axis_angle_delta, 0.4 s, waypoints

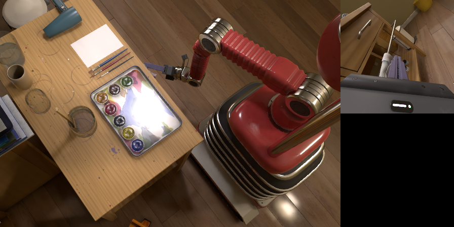R 657 231 496, 82 48 -30, 0 -53 -85, 2. Camera 2 733 2126, 22 -25 -94, -61 -79 7

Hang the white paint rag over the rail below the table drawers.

position: -0.1 0.7 -0.6; rotation: 0.05 0.89 -0.46 0.1; gripper: 0.0
